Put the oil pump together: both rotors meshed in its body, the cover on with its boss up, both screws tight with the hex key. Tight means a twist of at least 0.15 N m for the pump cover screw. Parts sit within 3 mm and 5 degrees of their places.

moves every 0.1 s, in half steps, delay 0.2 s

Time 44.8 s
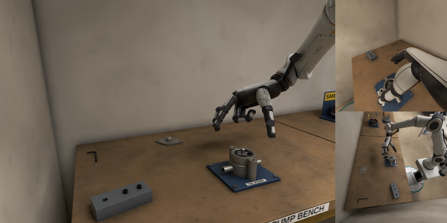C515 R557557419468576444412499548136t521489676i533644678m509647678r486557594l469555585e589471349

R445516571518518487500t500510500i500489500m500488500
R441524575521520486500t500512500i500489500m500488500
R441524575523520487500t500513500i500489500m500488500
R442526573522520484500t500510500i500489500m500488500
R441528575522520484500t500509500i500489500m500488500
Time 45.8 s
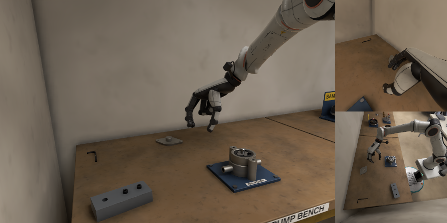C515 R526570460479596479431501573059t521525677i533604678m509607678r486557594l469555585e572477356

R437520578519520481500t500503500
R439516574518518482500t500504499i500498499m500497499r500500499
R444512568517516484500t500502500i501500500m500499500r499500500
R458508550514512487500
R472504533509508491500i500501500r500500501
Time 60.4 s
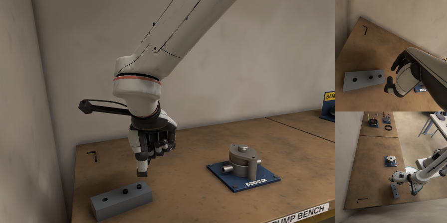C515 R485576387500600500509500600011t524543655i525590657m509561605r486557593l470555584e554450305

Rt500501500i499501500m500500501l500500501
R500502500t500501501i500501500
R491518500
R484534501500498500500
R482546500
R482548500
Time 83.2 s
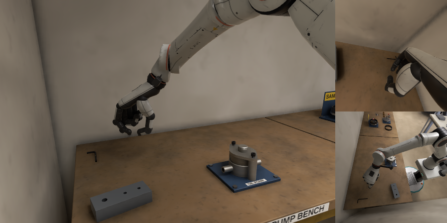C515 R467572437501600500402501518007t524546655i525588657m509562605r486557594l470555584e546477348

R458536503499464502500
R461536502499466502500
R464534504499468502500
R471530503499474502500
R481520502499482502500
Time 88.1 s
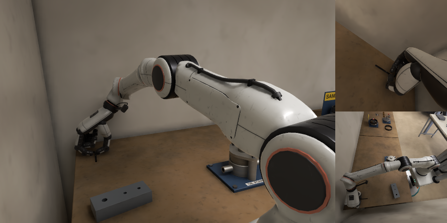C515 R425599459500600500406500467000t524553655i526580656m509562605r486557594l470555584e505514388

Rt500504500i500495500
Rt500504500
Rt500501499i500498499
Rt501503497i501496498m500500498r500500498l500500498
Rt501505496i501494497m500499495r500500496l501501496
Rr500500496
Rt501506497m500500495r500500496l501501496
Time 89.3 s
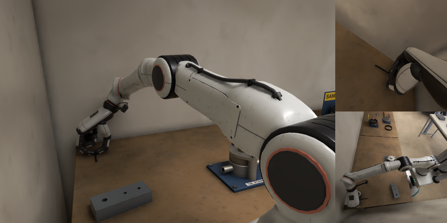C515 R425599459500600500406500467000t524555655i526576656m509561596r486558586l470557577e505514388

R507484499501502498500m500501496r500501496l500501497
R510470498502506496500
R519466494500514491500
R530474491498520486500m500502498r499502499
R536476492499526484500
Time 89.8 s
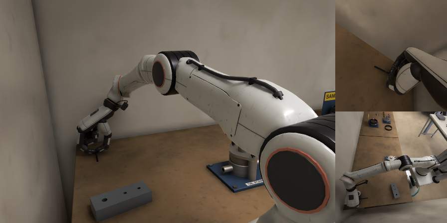C515 R426595459502600500404502470000t524556654i526576657m509562590r486559581l469559573e506507386

R540476492498530481500
R543476491497530480500
R542476493497530480500
R544476493494530481500
R544476493494530481500
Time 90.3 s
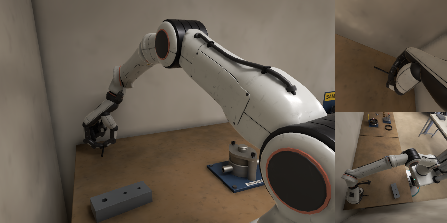C515 R437589457518598495402518496000t524556654i526576657m509564589r486560580l469559573e509492380

R544478493492530480500
R542478493491530482500
R544478493490530481500
R547478495489530483500
R547480497489530483500
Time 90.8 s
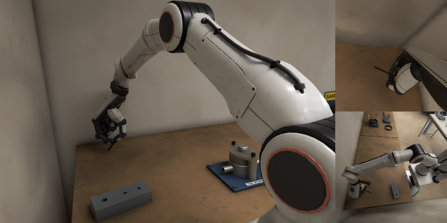C515 R450584455531593481409535523000t524556654i526576657m509564589r486560580l469559573e512486377

R547478495486530484500
R547480495485530485500
R547480495485530485500
R547480495483530485500
R549482496482530486500
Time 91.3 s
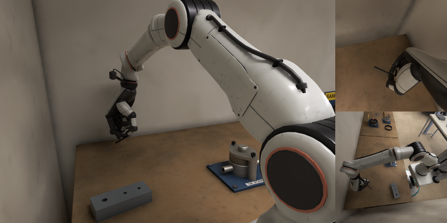C515 R463578453535585460425551543000t524556654i526576657m509564589r486560580l469559573e515485379

R550482494481530488500
R550482494482530491500
R550484494482530491500
R553484494480530492500
R553484494479530493500
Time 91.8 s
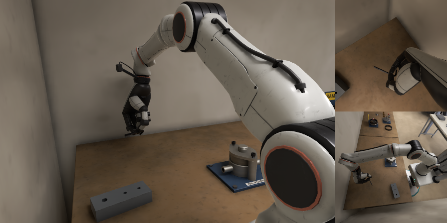C515 R476573451528573438446565553000t525556654i526576657m509564589r486560580l469559573e520487382

R550484494480528494500
R531490496488516498500
R510496498494506499500
R499498497
hold
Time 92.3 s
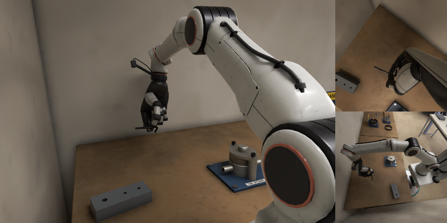C515 R486569450515562423462575554000t525556654i526576657m509564589r486560580l469559573e525489385

R506498497498500499500
R524492497492512498500
R544488493485524499500
R554484492480530499500
R556484493479532501500
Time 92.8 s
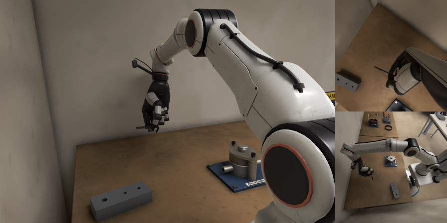C515 R489568449511559420467578553000t525556654i526576657m509564589r486560580l469559573e528489386

R556486493479530501500
R555486490478530502500
R555486490480530503500
R556488488480530503500
R556488488481530506500
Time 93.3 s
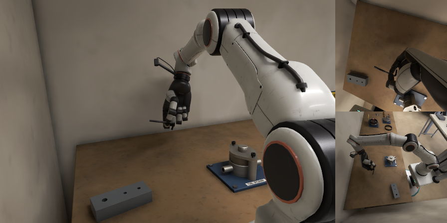C515 R502563447485542411481587545000t525556654i526576657m509564589r486560580l469559573e539489388

R554488487480530508500
R556488488480530508500
R557490487482530509500
R555490486484530510500
R553492485484530510500t500505498i501494496r500501499
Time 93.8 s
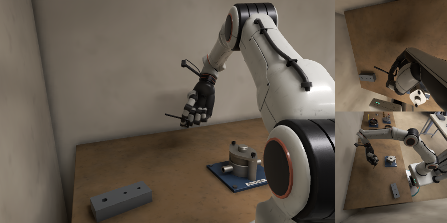C515 R516559445456524414487594533000t525556654i526576657m509564589r486560580l469559573e552486387

R555494486486530511500
R556494484485530512500
R551494484486528513500
R546496485489524512500
R535498489491518509500
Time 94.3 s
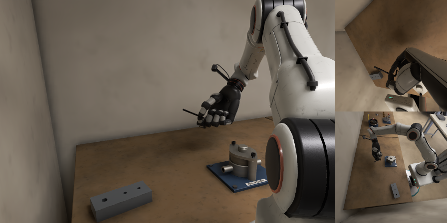C515 R530557442430506429485596522000t524556654i526576656m509564589r486561580l469559572e565482383

R522498493493512505500
R510498494496506503500
R505498496
hold
hold
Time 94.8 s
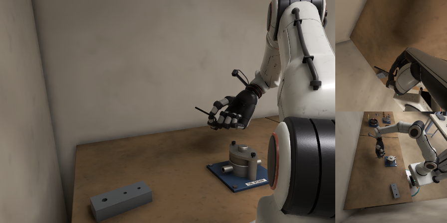C515 R536556441421496439482597518000t524556654i526576656m509564589r486561580l469559572e569482381

hold
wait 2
R497498496
hold
hold
R499498497500502500500
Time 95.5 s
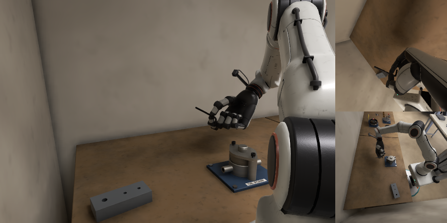C515 R536556441421497438482597518000t524556654i526576656m509564589r486561580l469559572e569482381

hold
B499500500
B492497500
B478492500
B464486500
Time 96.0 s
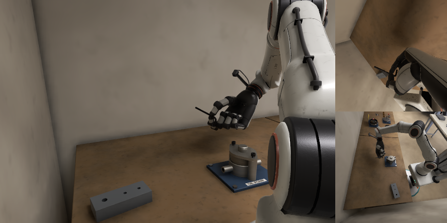C515 R537556440421497439482597518000t524556654i526576656m509564589r486561580l469559572e570482380

B454483500
B451482501
B452482501
B459484500
B471489500
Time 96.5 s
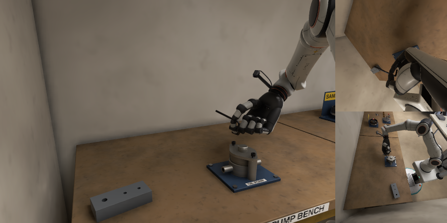C515 R556556423421497439482597518000t524556654i526576656m509564589r486561580l469559572e589482363

B485495500
hold
hold
R498500499
hold
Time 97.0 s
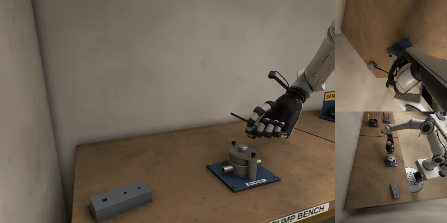C515 R562556418421497439482597518000t524556654i526576656m509564589r486561580l469559572e595481358

hold
hold
R487504507502502501500
R476512519504502502500
R466518527503502504500
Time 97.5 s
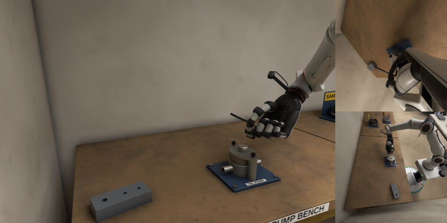C515 R561556418421497439481596519000t524556654i526576656m509564589r486561580l469559572e595482358

R461520532504504505500
R462518530505506503500
R468516526504506502500
R477516518504504502500
R489516508
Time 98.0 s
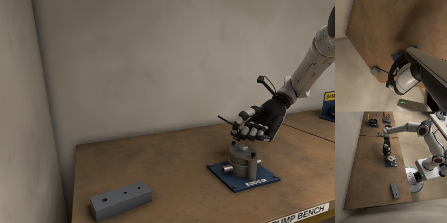C515 R552562427419496441479595522000t524556654i526576656m509564589r486561580l469559572e592488363

R497510501
R499506497
R499502497500502500500
hold
R502500496
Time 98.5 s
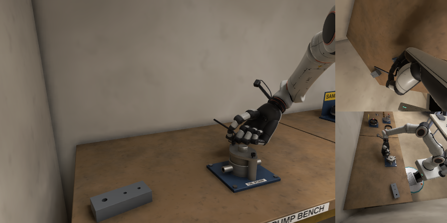C515 R550565428419496442478595523000t524556654i526576656m509564589r486561580l469559572e592490364

hold
R502500496500494500500
R499500497500488500500
R497500496500482500500
R500498496500482500500
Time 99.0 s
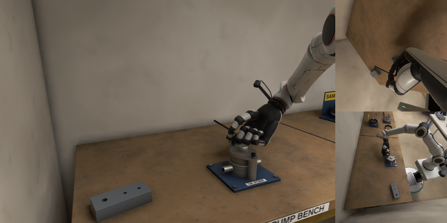C515 R550566428421496439477595522000t524556654i526576656m509564589r486561580l469559572e592492365

R503498495500500500500
R504500493500522500500
R506500492500534500500
R507500495497534496500
R501500498495514493500
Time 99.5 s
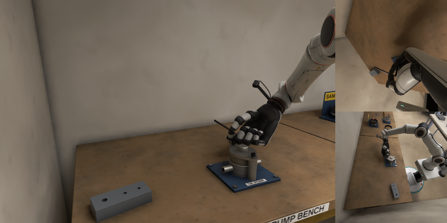C515 R551566427417495444479595524000t524555655i526576656m509564589r486561580l469559572e593488363

R497500501491492491500
R495502502489480487500
R493502501487478486500
R493502501487490486500
R496502500488504489500
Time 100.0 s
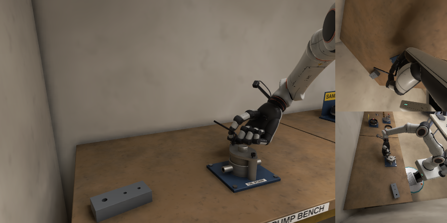C515 R550566428420499441488598515000t524555655i526576656m509564589r486561580l469559572e590491365

R498502499488506489500
R497502501490502488500
R495504502491500491500
R496502500492500494500
R498502499496500495500
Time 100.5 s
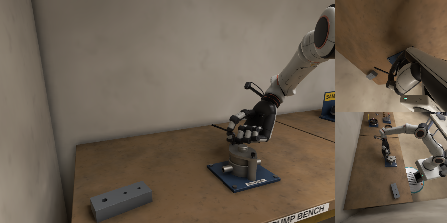C515 R549567429418502443499600505000t524555655i526576656m509564589r486561580l469559572e588492366

R498500499497500496500
hold
hold
hold
Rt500503499i500497499
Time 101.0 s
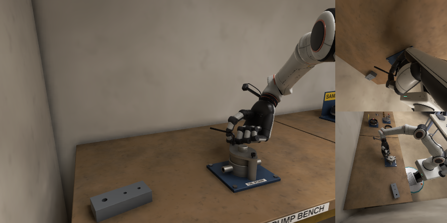C515 R549568429418502442502600502000t524555655i526576656m509564589r486561580l469559572e588493367

Rt501500500i500499500
Rt500499500i500501500
Rt500498500i500502500
Rt500497500i500503500
Rt500497500i500503500
Rt500496500i499506500m500498506r500499502l500500503
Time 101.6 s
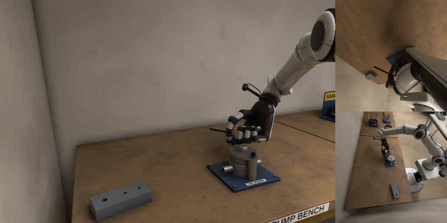C515 R549568429418502442502600502000t525554655i526577656m509564589r486561580l469559572e588493367

Rm500497510r500497509l500499505
Ri499504500m500497511r500499507l501496506
Rt500499500m500500504r500499503l501497507
Ri500502500m499500503r500500503l500500504
Rm499500503l500501504
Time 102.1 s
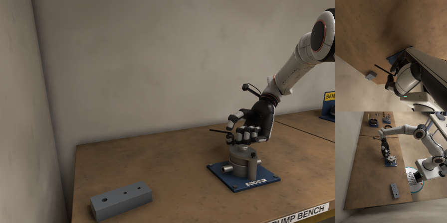C515 R549568429418502442502600502001t525550655i525584656m510561600r486559587l469556578e588493367

R506498501m500500503r500500503l501500503
R521498511m500500503r500500503
R526496516502500496500i500499500m500501503r500500503
R519492512507500490500r500499502
R507486504513502484500m500501502r500499502
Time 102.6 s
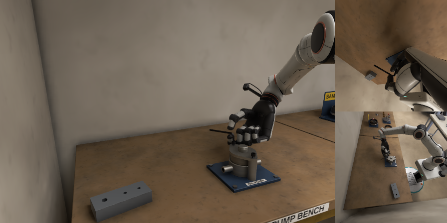C515 R552568431418503442502600502003t525549655i526586657m509561603r486558591l470556584e589496368

R499482497516504477500
R494482495519504472500
R491480495522502471500
R491482495523502469500
R492482494521504468500
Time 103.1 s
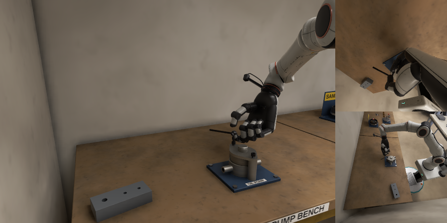C515 R553566432420526446521597516003t525549655i526585657m509562605r486557594l470556584e585481360

R490482493520504470500
R489484492521502468500
R489484492521502468500
R489484492520502470500
R489486492520502470500
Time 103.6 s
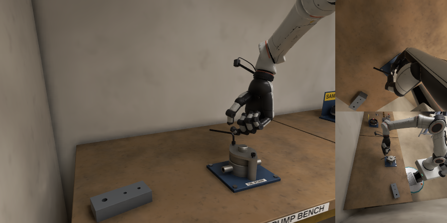C515 R551564432430557457546582533003t525549655i526585657m509562606r486557594l470556584e577465345

R489488492520504470500
R487486491520504470500
R487488491520502470500
R487488491521502468500
R487490491520504470500
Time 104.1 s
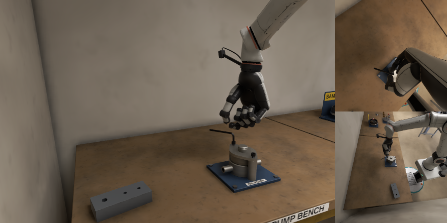C515 R549562431448581472567558546003t525549655i526585657m509562606r486557594l470556584e570456330

R485490490518504469500
R485492490518502469500
R484492492520502470500
R486494493520504470500
R487494491518504469500
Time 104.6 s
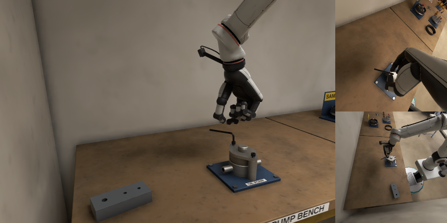C515 R547560430473596491581527552003t525549655i526585657m509562606r486557594l470556584e565452320

R485496490518504469500
R484496492518502469500
R487500491517502471500
R487500491517504471500
R489502492517504473500
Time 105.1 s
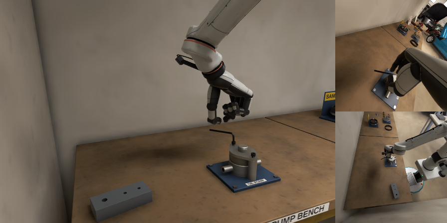C515 R544559429501599511585493552003t525549655i526585657m509562606r486557594l470556584e559452318

R489500494515504476500
R494502495509502482500
R497502496506502489500
hold
hold
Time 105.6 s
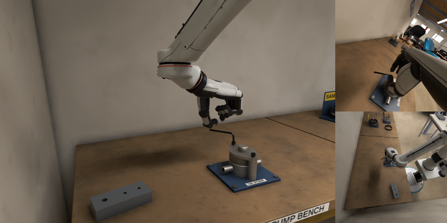C515 R542558429522595524582469548003t525549655i526585657m509562606r486557594l470556584e553454321

R504500497500500500500
hold
hold
hold
hold
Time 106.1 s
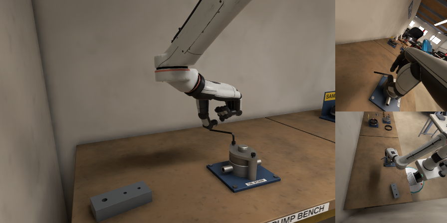C515 R542559429523594525582468547003t525549655i526585657m509562606r486557594l470556584e553454321

hold
R504498500
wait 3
Rt505502501i499504502m500500501
Rt534518501i497529512m499503524r500499507l500499502
Rt558541491i498575508m496538563r497513549l499500523
Rt558562472i509597487m494612561r490572576l490530557
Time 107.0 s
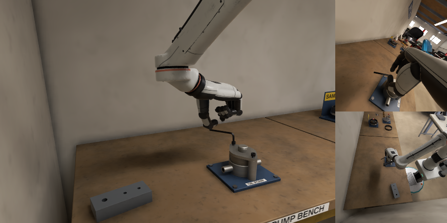C515 R542559429523594525582468547003t529550656i525588659m509562607r486557594l470556584e553454321

Rt529570456i512574476m499639517r489634542l476592550
Rt490561458i512535480m502610472r493622497l473611510
Rt488533473i506513488l481576482
Rt494510490i501500500m501511489l495520489
Rt502487509i492470523m499469521r501491506l498502499
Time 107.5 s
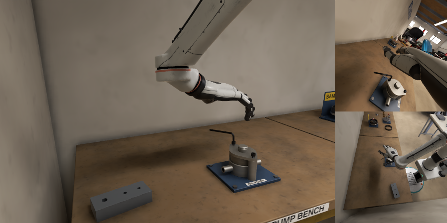C515 R542559429523594525582468547041t586642609i535696646m506712652r475690653l444657636e553454321

Rt493467519i487423539m499402529r503439523l502478513
Rt476449518i491390528m501361482r508379496l516420511
Rt458440502i497410508m503393439r509383443l526395469
Rt460452492i500454496m502452434r506433431l521424442
Rt473470494i500489498l513476453
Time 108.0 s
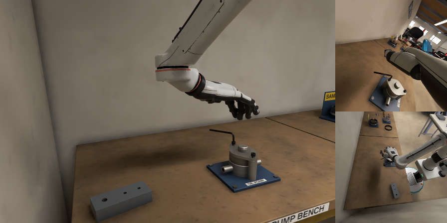C515 R542559429523594524582468547000t566604625i524601683m507585656r482593660l452604647e553454321

Rt490490495i500497499r501498489l504498484
Rt495496497i500494498m501499498r500500492l501500493
R504506497t497498497i500494498r500501493
R507522499i501494498l500501496
R507532499t499499499i501495499
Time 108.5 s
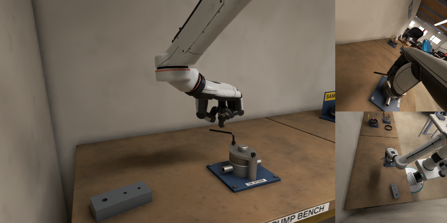C515 R542559429523594525582468547000t531564615i524571677m509562606r486556596l469554587e553454321

R505532498
R505522503i500500501
R508510511
R512500520
R520498526
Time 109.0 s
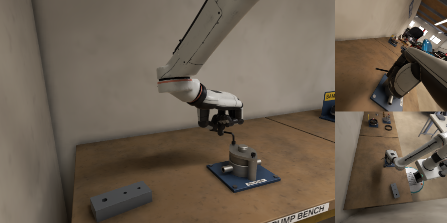C515 R544566430523594525582468547000t530563614i525567677m509562606r486557594l469555585e551456325

R536498526i500501500
R555498524
R569496506i499502501
R577496477
R564498446i499504501
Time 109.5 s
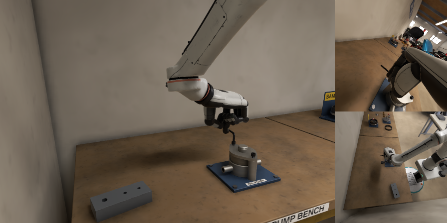C515 R553566437523594524582468547000t530562614i525565676m509562606r486557594l469555585e555456326

R538498423i499502501
R500498417
R465500425
R436502449i500499500
R418500484
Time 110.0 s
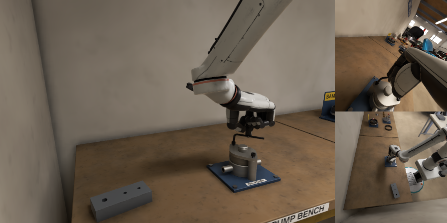C515 R562566420522594526582468547000t530563614i524569677m509562606r486557594l469555585e561450313

R419502521
R436502554
R468500574i500499500
R507498582i500498499
R543498570i500499500
